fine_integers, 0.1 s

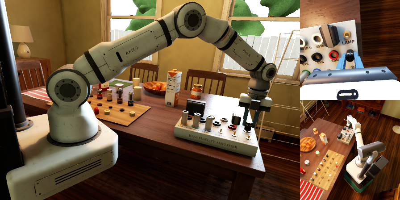R 665 -327 87, 0 0 -100, 36 -93 0, 24. Base. Camera -117 -536 400, 65 69 -32, 74 -67 6
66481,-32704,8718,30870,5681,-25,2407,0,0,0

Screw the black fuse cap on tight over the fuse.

66489,-32716,8540,31450,-949,61,132,16,3,-1
